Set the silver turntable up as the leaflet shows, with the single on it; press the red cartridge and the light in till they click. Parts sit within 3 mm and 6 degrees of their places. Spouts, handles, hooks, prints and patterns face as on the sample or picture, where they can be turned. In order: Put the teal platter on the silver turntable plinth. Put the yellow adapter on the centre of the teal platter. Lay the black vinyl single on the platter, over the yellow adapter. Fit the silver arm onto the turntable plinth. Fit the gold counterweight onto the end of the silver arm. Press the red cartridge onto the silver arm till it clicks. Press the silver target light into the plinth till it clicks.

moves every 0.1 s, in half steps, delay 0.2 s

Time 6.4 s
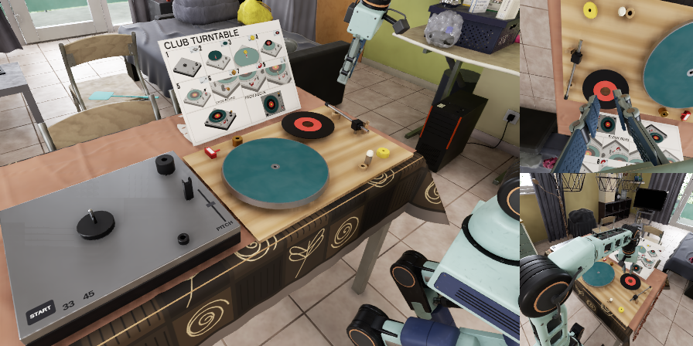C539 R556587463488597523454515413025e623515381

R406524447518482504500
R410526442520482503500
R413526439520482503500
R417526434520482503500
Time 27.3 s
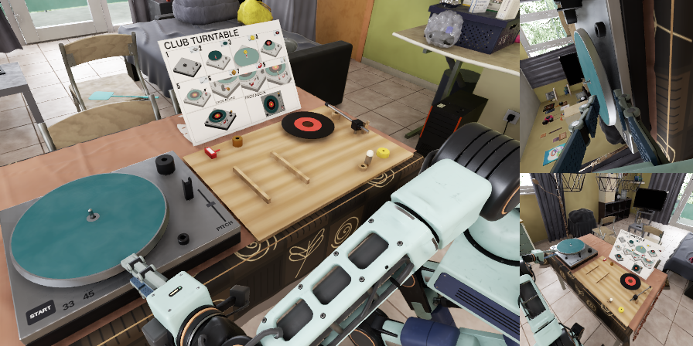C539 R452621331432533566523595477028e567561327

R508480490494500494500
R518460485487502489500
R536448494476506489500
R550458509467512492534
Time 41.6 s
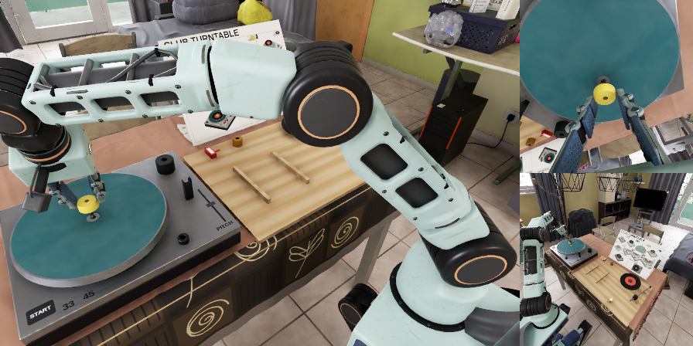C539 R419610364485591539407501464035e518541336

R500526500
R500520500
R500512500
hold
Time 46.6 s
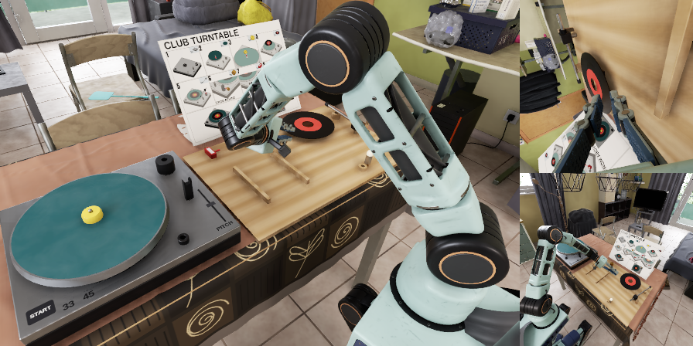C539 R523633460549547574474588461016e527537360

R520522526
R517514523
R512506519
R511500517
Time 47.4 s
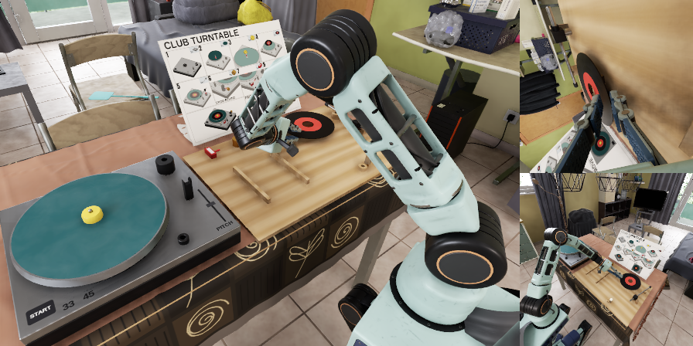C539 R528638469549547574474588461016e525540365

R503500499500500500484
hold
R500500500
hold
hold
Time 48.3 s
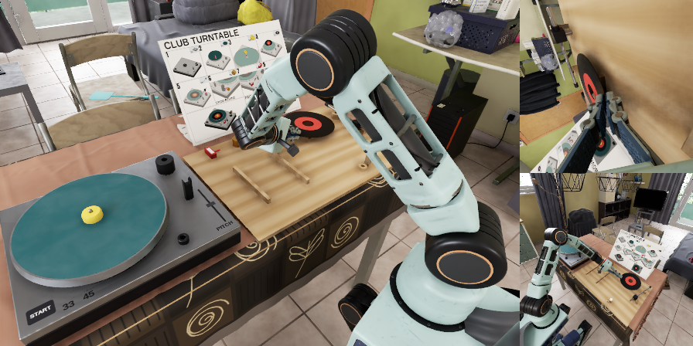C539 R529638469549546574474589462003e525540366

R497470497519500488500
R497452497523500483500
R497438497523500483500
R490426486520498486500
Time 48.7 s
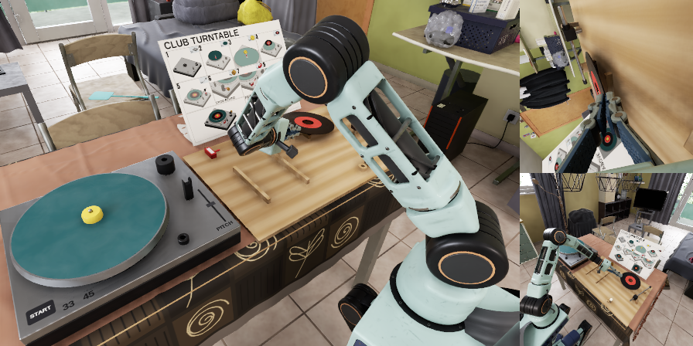C539 R528632468552534578481594472001e522542362

R478424471517494489500
R461440448506490494500
R445460429496486499500
R436470418493482502500
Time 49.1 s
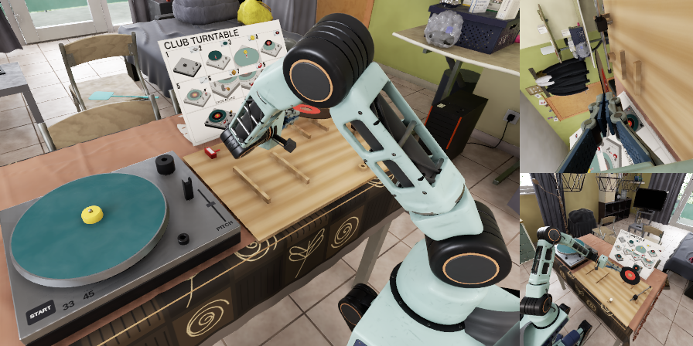C539 R525618464551521583489598482001e522540357

R437478416492482504500
R436482418492482504500
R434484417490482503500
R433486414493480502500
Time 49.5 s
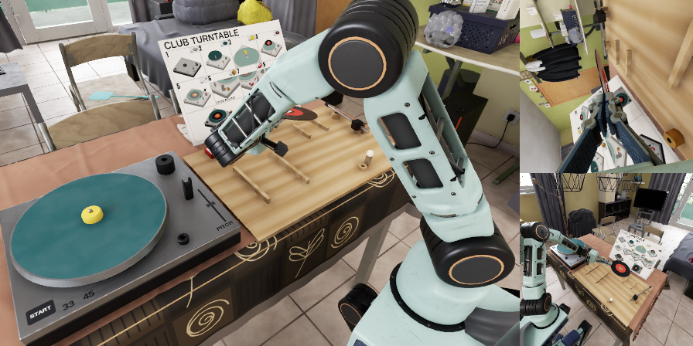C539 R511612446539527588490596475001e531531346

R435488415493480502500
R434488417495480502500
R434488417497480503500
R434490417497478501500
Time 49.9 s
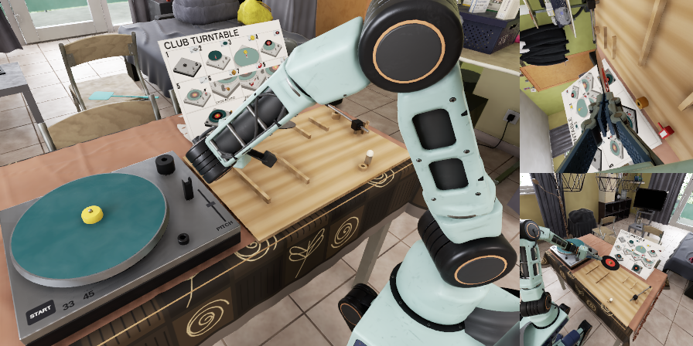C539 R495608425523533592494594467001e539525337

R434488417497478501500
R433488414499478502500
R433488414501478503500
R433488414501478503500
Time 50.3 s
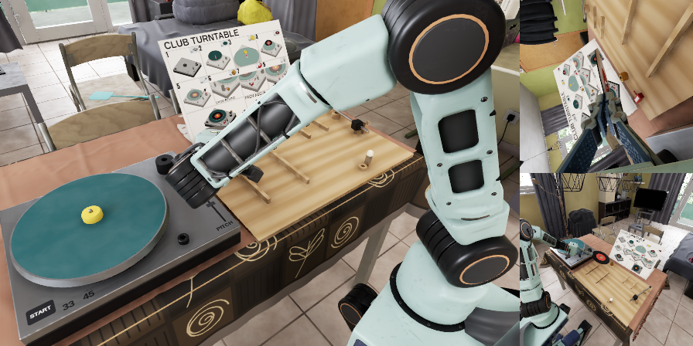C539 R482606408509535593497594465001e542523333

R433488414503478503500
R433488414504480501500
R433488414504480501500
R434490417506478502500
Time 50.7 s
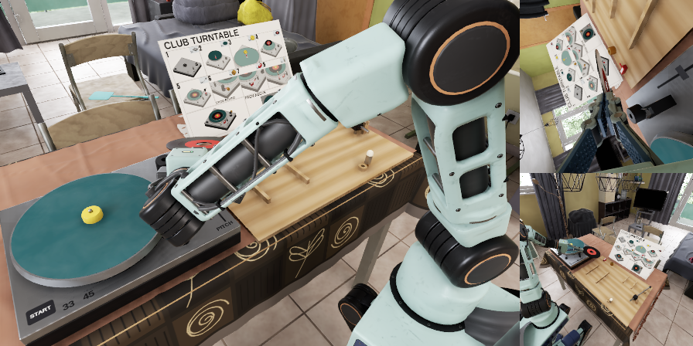C539 R468603389493534594501594466001e542524328

R433490414508478503500
R433492414509478503500
R434492412509478503500
R435494415510480501500
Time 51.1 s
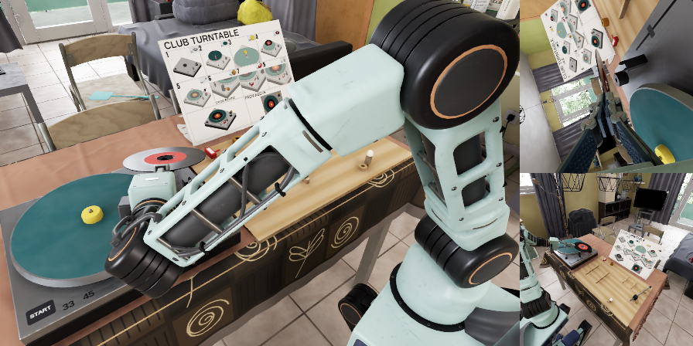C539 R453601371478530593505595470001e538527322

R435498415510480501500
R433504414512480502500
R437510420511482504500
R458520447508486503500
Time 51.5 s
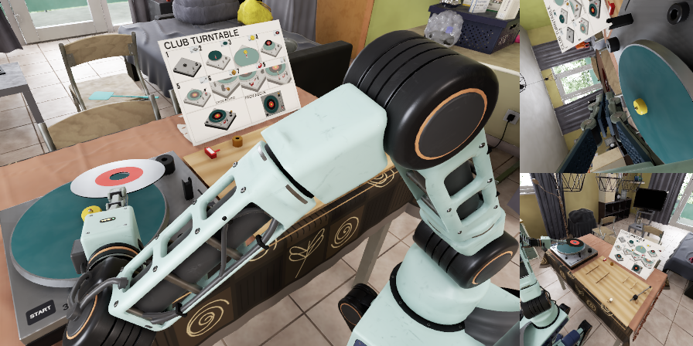C539 R439601352464523591508597478001e532532315

R475524468506490502500
R491518488
hold
hold
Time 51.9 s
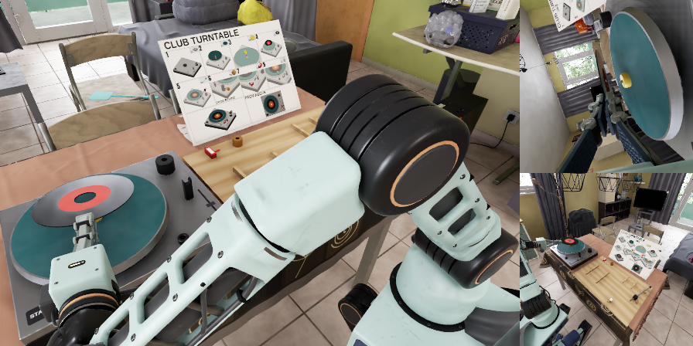C539 R431605341456517588508598484001e526539308

hold
hold
hold
R500516500502500501500
R500534500504500501500
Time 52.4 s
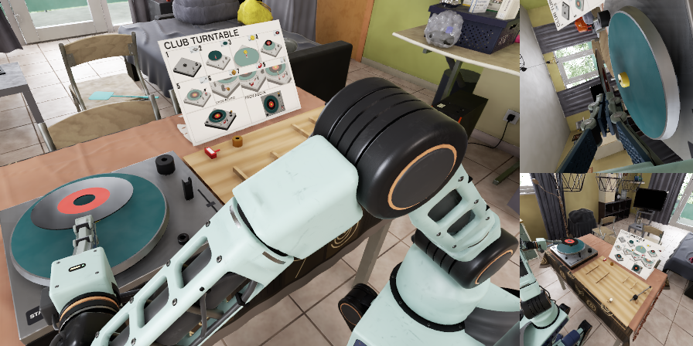C539 R431605341456517588508598484001e526540308

R500536500
R502530501
R501522503496500499500
R500518500493500495500
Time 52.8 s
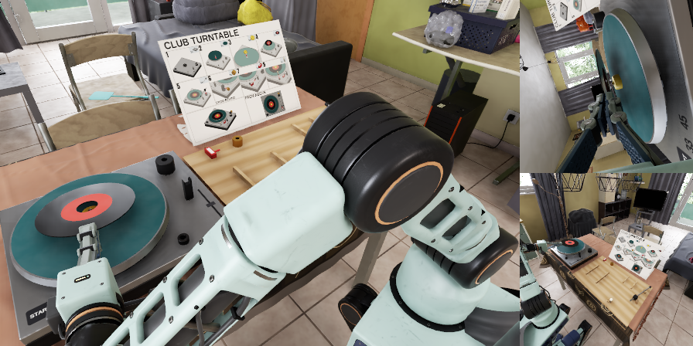C539 R431611341456516588507599486001e523543306

R500512500487500493500
R500508500480500491500
R500506500476500489500
R500506500476500489500
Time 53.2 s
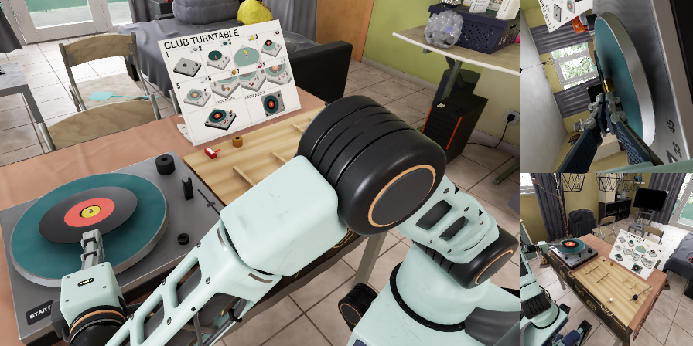C539 R431615341456521588509598482001e523543307

R500508500479500488500
R499504502482500491500
R499502502489500496500
hold
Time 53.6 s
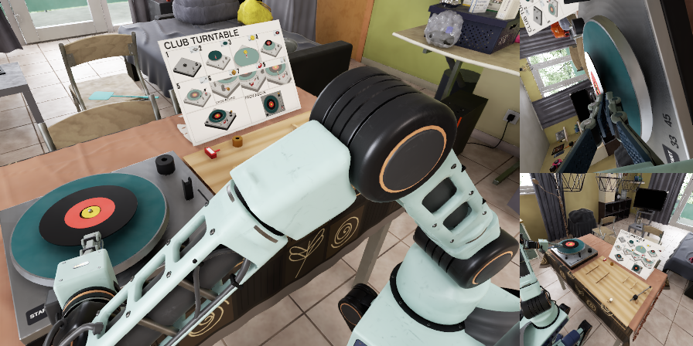C539 R431616341459539583517592466002e526537313

R500504500
hold
R500504500499500497510
R500502500499500497507
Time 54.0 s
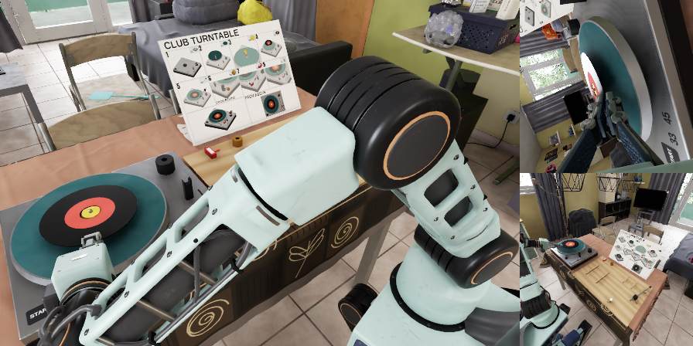C539 R431616341459541581518591463002e526537314

hold
R499498502
R500500500
R503500491
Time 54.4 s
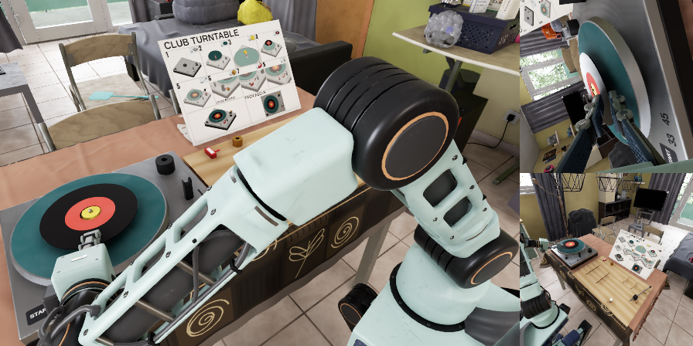C539 R431616341459542581519591463013e526537314

R509498482
R511496476498500499500
R513494475
R514486473496500499500
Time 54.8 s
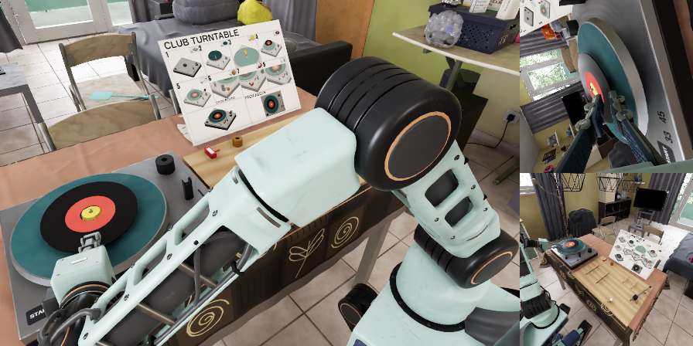C539 R432616339459542581519591462013e527537313

R514480473494500498500
R508484484
hold
hold
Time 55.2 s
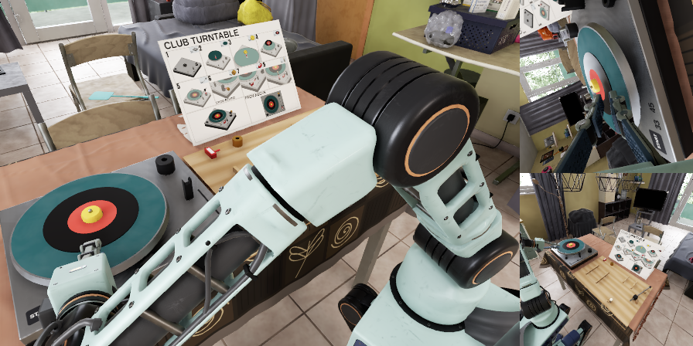C539 R435613334460545580520589460013e529535313

R500500500
R500496500
R503476497500502500500
R510454497497504503529
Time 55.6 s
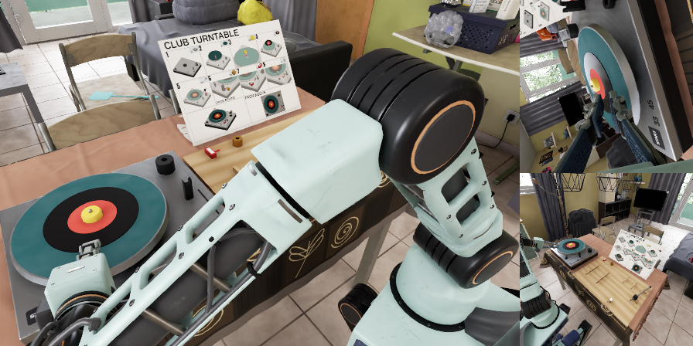C539 R435612333460545580520589460013e530535313

R527450514486510514500
R543458534476518525500
R545478552469526533500
R534496559466532537500
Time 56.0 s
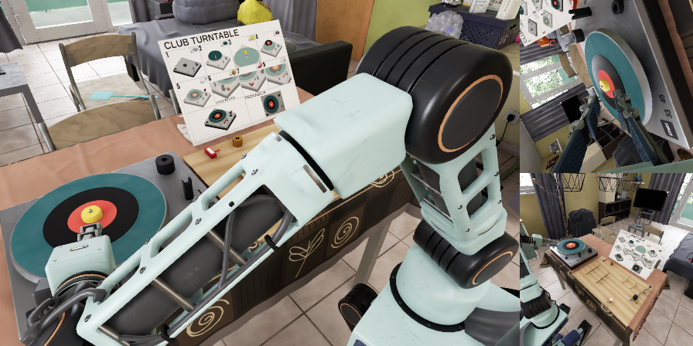C539 R440603336461549578508586450040e538528317

R523506561465534538500
R515506559465536538500
R507504558466536537500
R504504561466536535500
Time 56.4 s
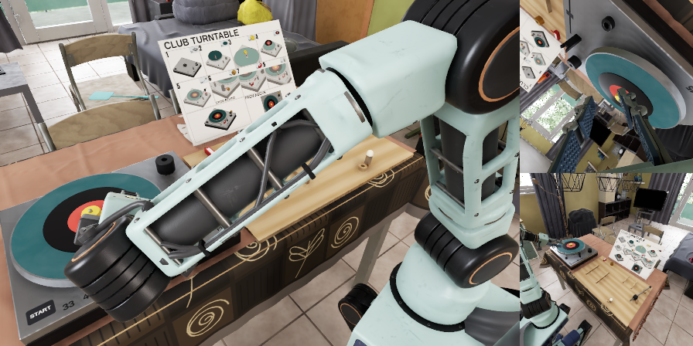C539 R446603347464557574475571434042e544523322

R507504564466536535500
R511504570469538533500
R515504578469540533500
R521506584469542533500
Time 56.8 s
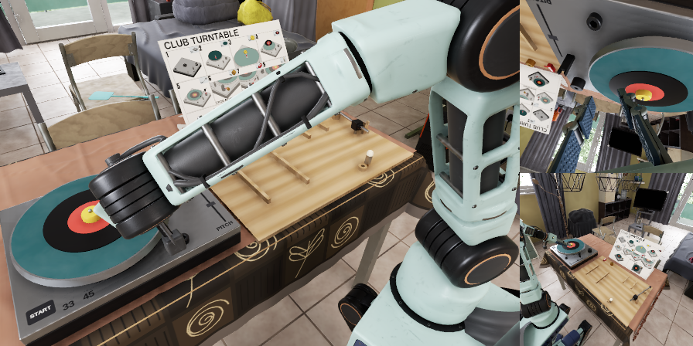C539 R447603361468566568440541431042e548521328

R527504590468542531500
R531504592468542529500
R538504594470542530500
R547504593473542527500
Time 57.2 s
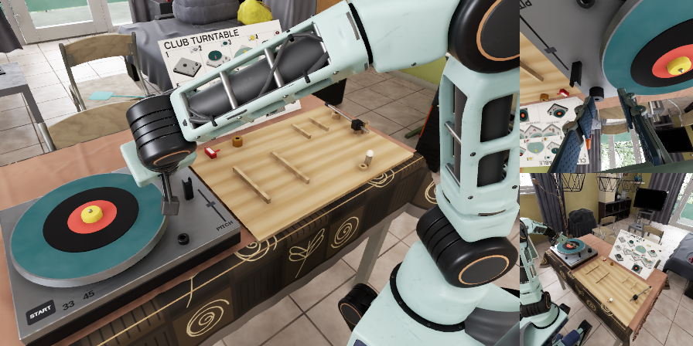C539 R452605380471574561414509449042e553519334

R555502594474542525500
R564504595474544525500
R569504591475544523500
R572504585476542519500
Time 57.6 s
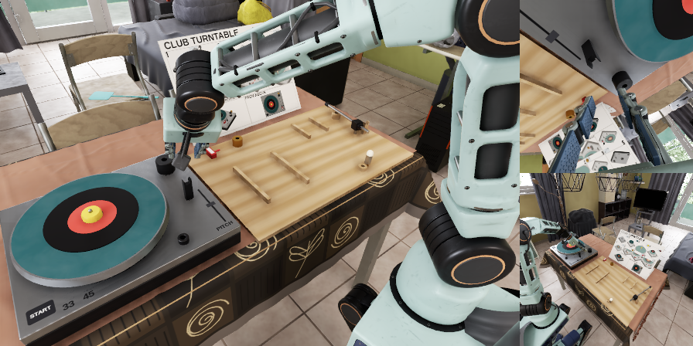C539 R463606401474580554404482480042e559517339

R577504581476542519500
R582504578478544520500
R585502571479544518500
R593504567478546515500
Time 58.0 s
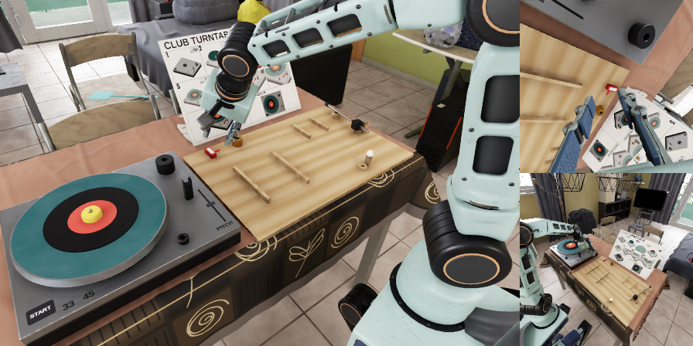C539 R479607419477586546407466517042e565516343

R597504560478548515500
R600504553478550515500
R603504550478552513500
R603504545479552512500
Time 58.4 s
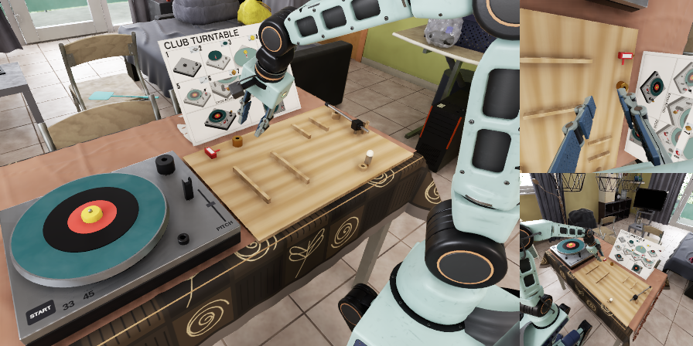C539 R502607434481591537428462558042e570515346

R600504542479552512500
R596506541479554512500
R593506537480556510500
R589504536478558507500
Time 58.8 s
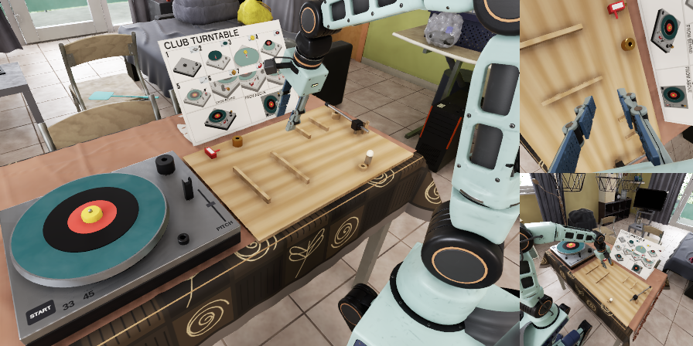C539 R521608443485594529456467583042e572515348

R583504536481558506500
R579506539481556506500
R577504545482558504500e463518550
R572504549482558502500
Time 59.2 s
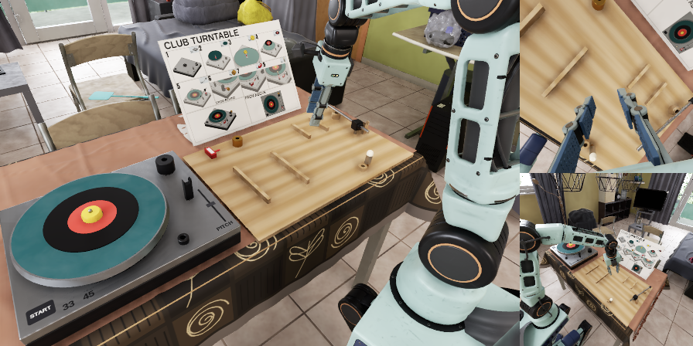C539 R540609451490598520498480598042e569516354

R565504555483558500500
R569506563484558498500
R564506563485558499500
R564504565486560497500
